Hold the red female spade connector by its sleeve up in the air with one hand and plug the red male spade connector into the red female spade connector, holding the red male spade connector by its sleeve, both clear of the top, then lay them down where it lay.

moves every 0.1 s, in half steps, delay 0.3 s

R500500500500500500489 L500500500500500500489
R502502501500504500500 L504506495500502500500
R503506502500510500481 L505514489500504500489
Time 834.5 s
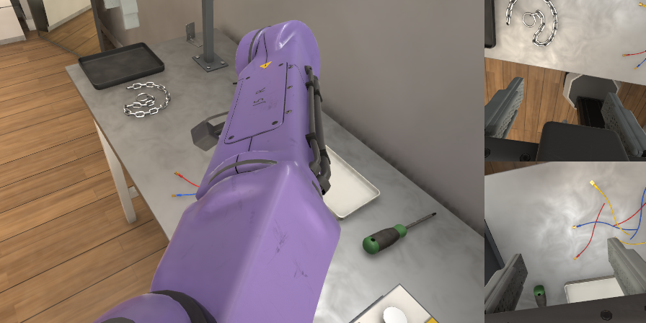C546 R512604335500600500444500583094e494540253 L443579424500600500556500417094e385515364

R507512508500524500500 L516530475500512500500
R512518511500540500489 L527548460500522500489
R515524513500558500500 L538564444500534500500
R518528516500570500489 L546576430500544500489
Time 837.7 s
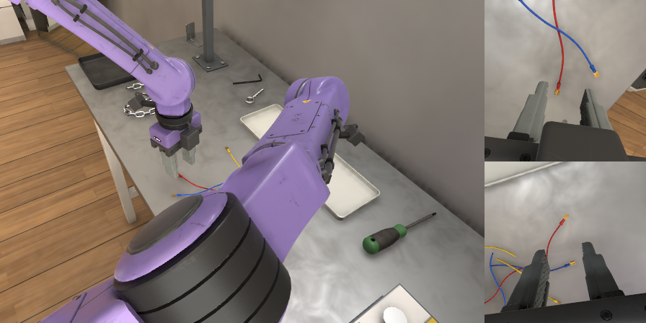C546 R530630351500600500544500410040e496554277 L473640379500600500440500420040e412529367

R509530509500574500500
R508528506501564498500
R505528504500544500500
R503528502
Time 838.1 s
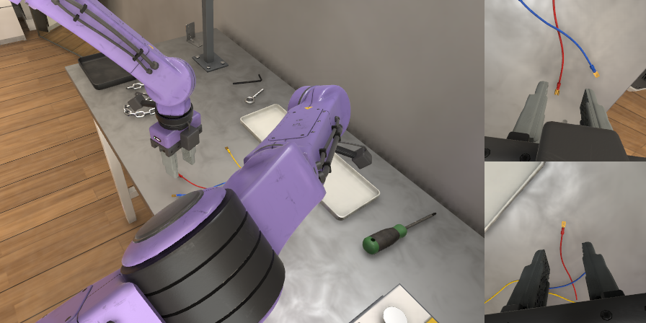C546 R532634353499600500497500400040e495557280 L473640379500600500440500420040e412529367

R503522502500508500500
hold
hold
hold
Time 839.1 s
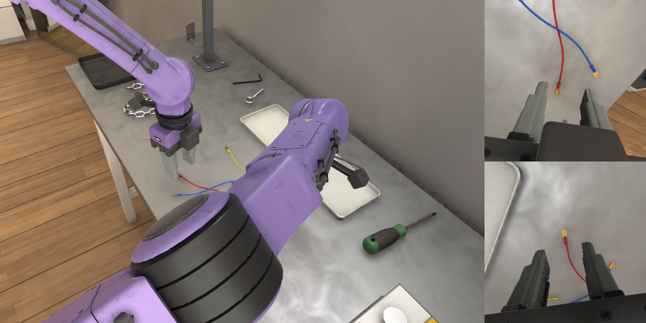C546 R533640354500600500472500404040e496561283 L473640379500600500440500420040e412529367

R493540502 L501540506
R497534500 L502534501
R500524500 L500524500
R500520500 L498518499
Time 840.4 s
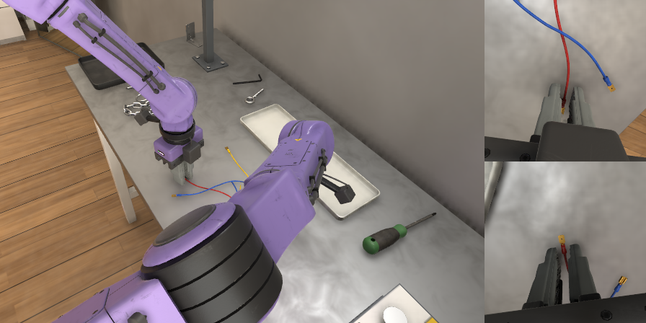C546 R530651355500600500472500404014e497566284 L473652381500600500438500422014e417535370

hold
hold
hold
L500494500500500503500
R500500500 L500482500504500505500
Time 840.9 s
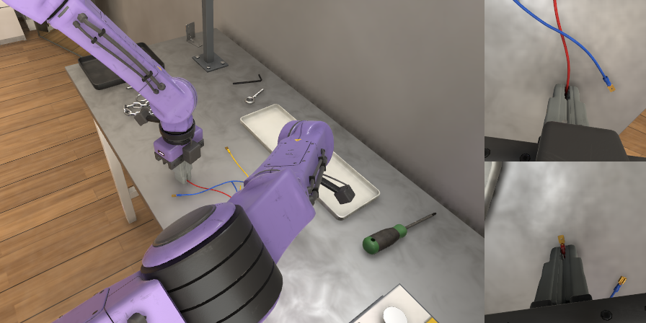C546 R530652354500600500472500404004e497566284 L473652381500600500438500422004e417535370

R500492500500500497500 L500460500506500512500
R500480500500500493500 L499442502513500519500
R500458500501500486500 L492432504519500531500
R503440500500500476500 L485430507525500540500e516502455
R506430499500500463500e468422494 L476434512527500544500e518512476
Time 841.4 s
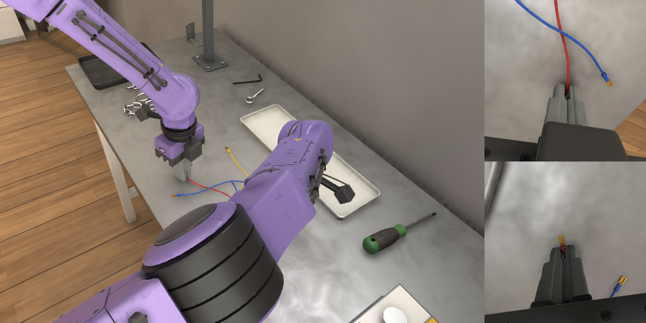C546 R530651355501600500472500404004e497566284 L473648381496600502438499422004e417534368

R510430500500500453500 L470438518527500544500e511512498
R513432502499500447500 L457440528521500533500e491496516
R517432500500500448500 L448438534510500517500
R523424499502496467500 L461430526492494494500
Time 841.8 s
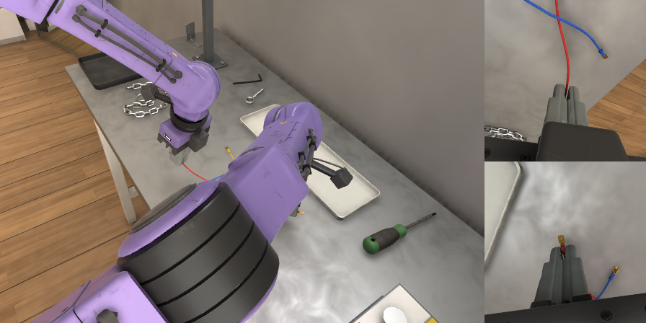C546 R531641354516599501472505404004e494557282 L471636383474595516438496422004e418533361

R522414496504490488500 L482422511476486478500
R506418495510472510500 L508424496462478465500
R483432493515454523500 L524434488453474459500
R463450490521440533500 L532446484449472455500
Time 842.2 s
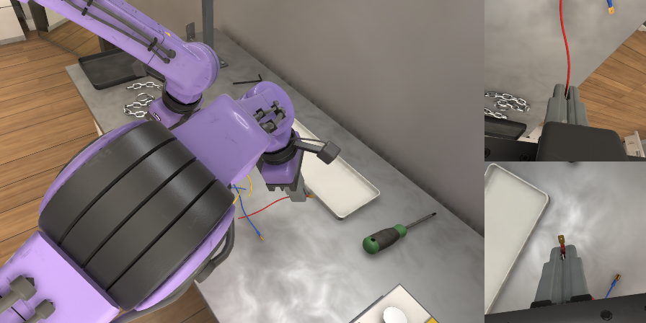C546 R534629355542591502476513404004e486544282 L463625388467592519439495421004e414530364

R448460490525436533500 L536452482449470455500
R441468489529434531500 L540456479446470456500
R435474490532434528500 L541460478445472457500
R435480490536434526500 L542464476442472458500
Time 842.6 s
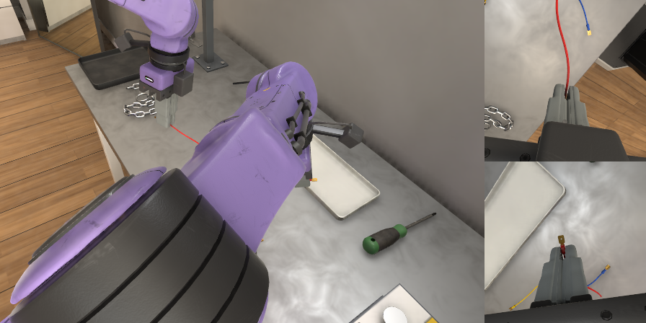C546 R531617353527594519499520402004e490540269 L467614386490599490450486415004e399524376

R433484491540436524500 L542466476441472459500
R433486491544438522500 L543468475439474461500
R430488491546440519500 L544470473439474461500
R431490492548442515500 L546472471438476462500
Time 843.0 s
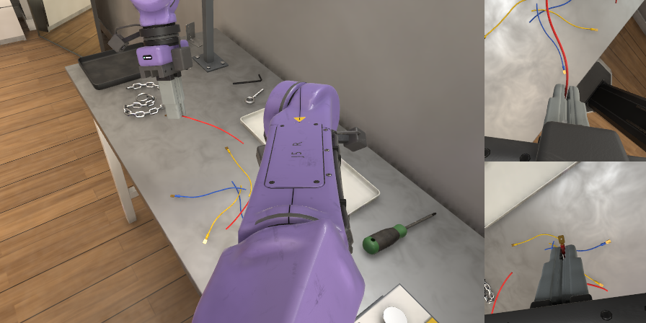C546 R521613351500591542531540414004e498545251 L474607382519589459459469414004e388527389

R430492494552444513500 L546476471435478463500
R429492495556446511500 L544478470434480464500
R431494497559448511500 L544480470434482464500
R431496499563452509500 L542482469433482466500
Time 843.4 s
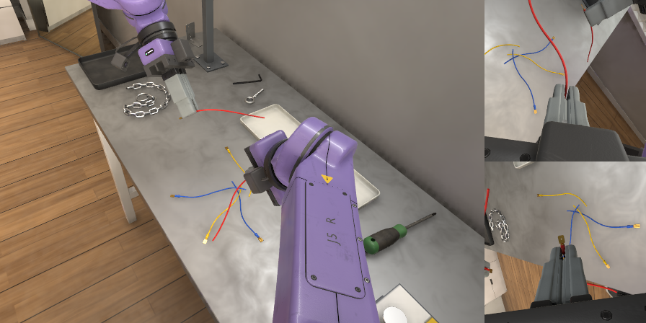C546 R509611350473576560552564443004e504558237 L482602377545563436462448423004e380537403

R433498501565456510500 L541486468433484466500
R436500506563460509500 L538492465435486467500
R446502510561466508500 L534496468441490469500
R458502517552474506500 L527504470452492475500
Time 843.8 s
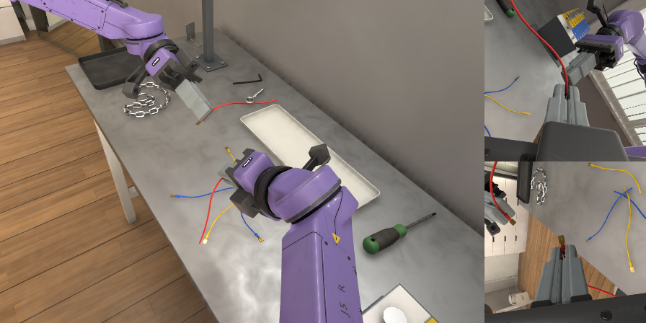C546 R497609350450551570560579485004e506572230 L490598372561524425457430443004e377554415

R469504519541482505500e501568518 L518508471464494481500
R486498519524490505500e502548521 L506514472478496489500
R498494516e501530518 L498512476
R505492511 L493510485
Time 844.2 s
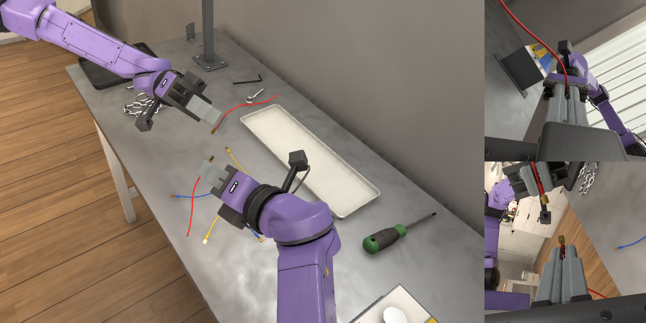C546 R488609351435524572556579524004e507586230 L495597366567488427448423464004e380573420

hold
hold
hold
hold
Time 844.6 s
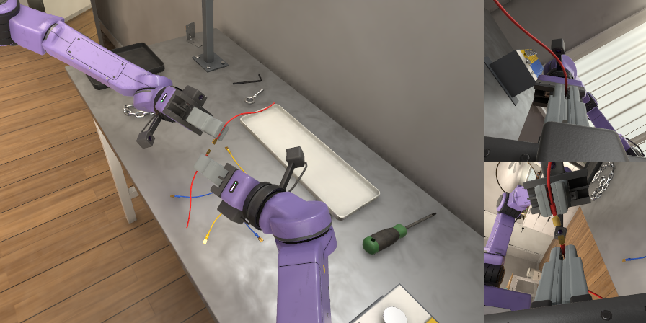C546 R487609354432518571554578532004e508592233 L495599363567481429445422469004e382579420

R502496501
R500494503
R502494504
R502494504
R502496504
hold
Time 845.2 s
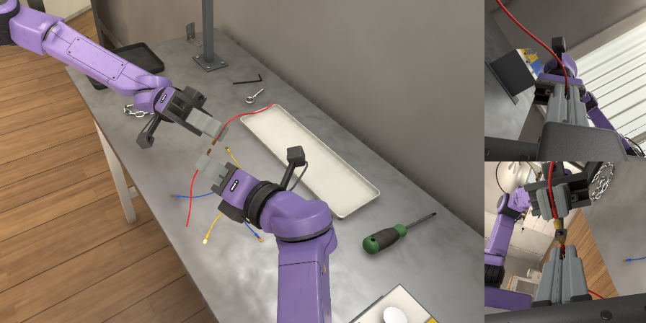C546 R487608354432518571554578531004e508592233 L495599363567481428445422469004e382579420

R502498501
R502498501501500498500
hold
R500500500
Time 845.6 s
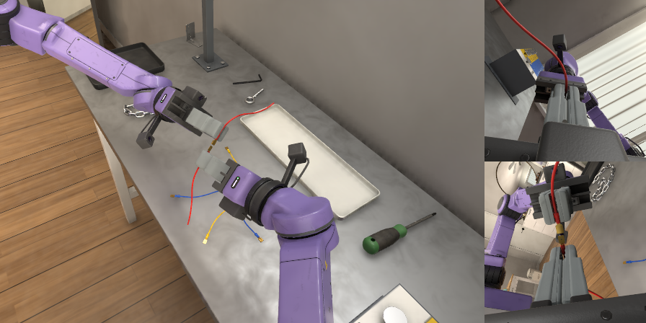C546 R488607355432518571554578531004e508592234 L495599363567481428445422469004e382579420

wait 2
R500500500
R500498503
R502498504
R504496505
R505494506
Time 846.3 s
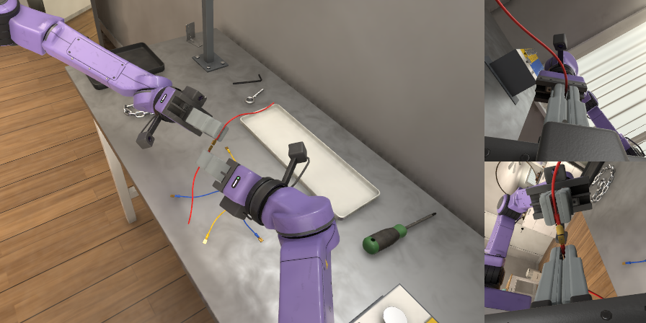C546 R488607355432518571554578532004e508592234 L495599363567481428445422469004e382579420

R507490510
R511486515
R513482519 L498502496500502500500
R515478523
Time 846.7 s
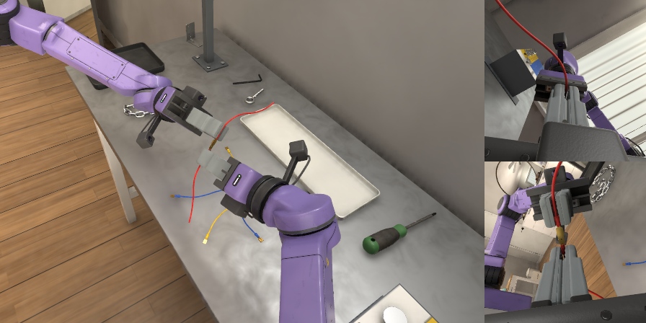C546 R488607356432518571554578532004e508591235 L495599363568481429445422469004e382579420

R518474526
R521472525
R522472524
hold
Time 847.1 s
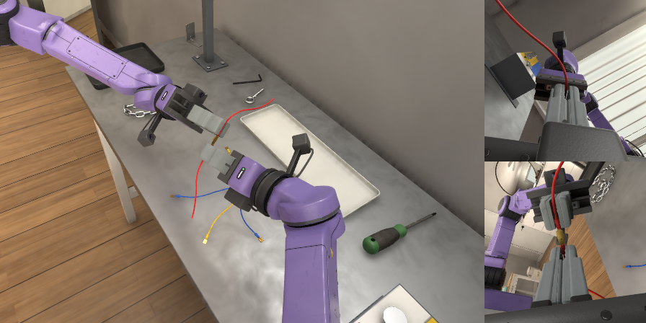C546 R489605358431519570554578532004e508591238 L496598365568480430445422469004e382580420

R517480515
hold
hold
hold
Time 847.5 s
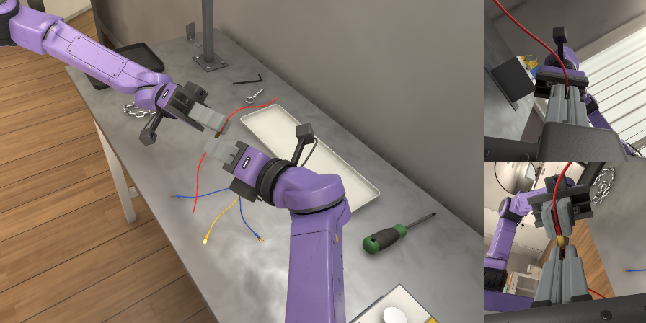C546 R491604360430520569553578532004e509590241 L497598365569479431445423468004e382580420

hold
hold
R515482513
R518480516
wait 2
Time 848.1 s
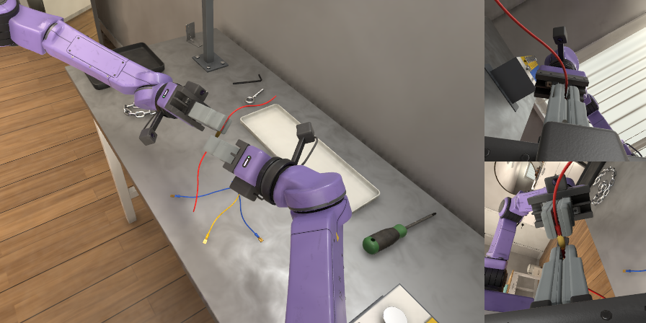C546 R491604360430520568553578532004e509589241 L497598366569479431445423468004e382580420

hold
hold
hold
R508490503
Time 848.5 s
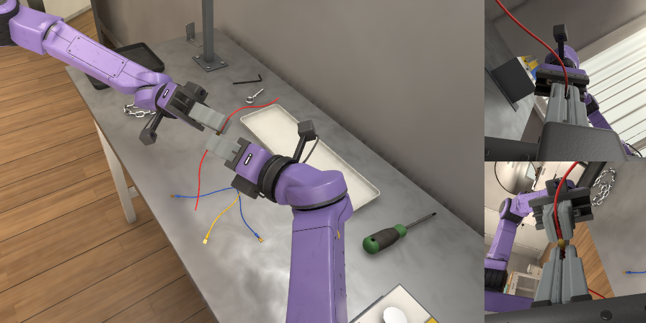C546 R491603361430520568553578532004e509589242 L497598366569479431445422468004e382580420

R502498494
R495506486
R492508484
R492510484
R492508487
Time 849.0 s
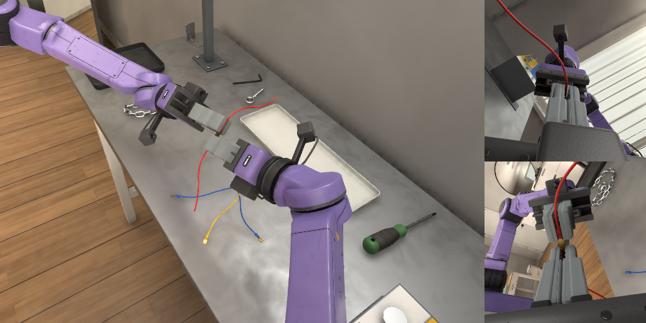C546 R491604360430520569554578532004e509590241 L496598365569480430445422469004e382580420

R494506491
R496504495
hold
hold
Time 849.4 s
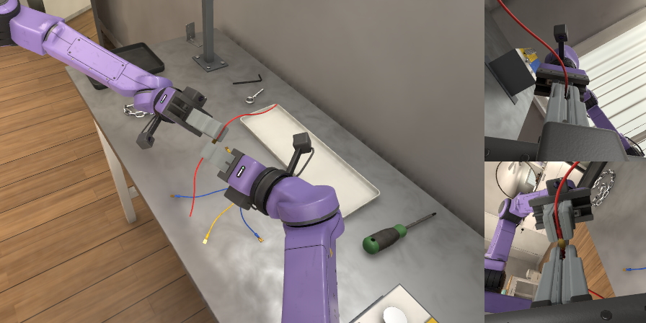C546 R490605358432518571554578532004e508591237 L495600362567481428445422469004e382580420

R500500500
R502498504500498500522
hold
R500498503
hold
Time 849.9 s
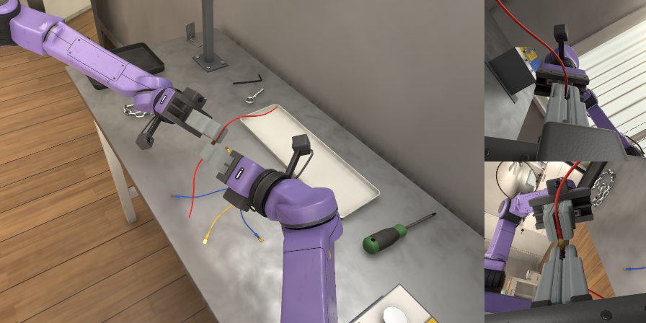C546 R489605358433518572554578532004e508591236 L495600362567481428445422470004e382580420

R501498498
R508496489
R519492474
R527480443 L496498502506500502500
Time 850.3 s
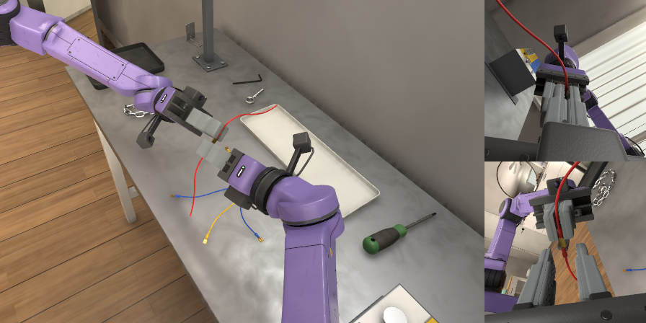C546 R490605358432518571554578532026e508591237 L495599363567481428445422469004e382580420

R528468414 L494496505514498505500
R521460399 L487494511527498510500
R513460403 L482496514539500514500
R506468428 L477500518553502519500
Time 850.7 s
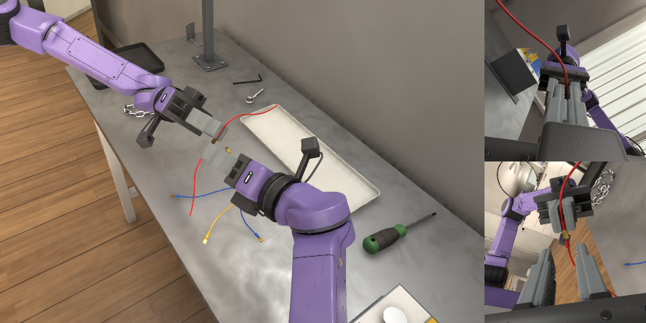C546 R493603353432518571554578532026e508590234 L495599363567482428445422468004e382579420

R505478452 L476504522564502522500e474384474
R502490477 L475508524570504523500e485370459
R501496488 L475512524570506526500
L474518523570510526500
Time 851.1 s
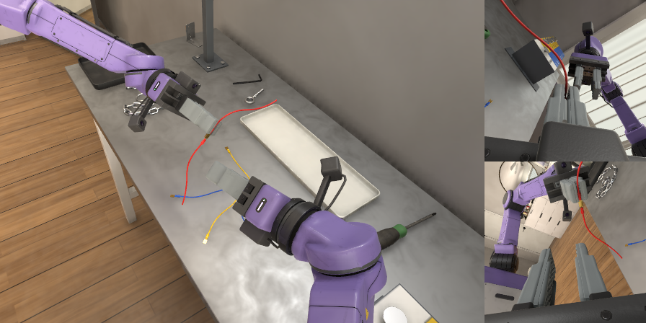C546 R495597337432518572554578532026e504587220 L492599366568506427452428450004e378570420

L475520521569512528500
L476524522569516531500
L476528522568518532500
L475534521566520531500
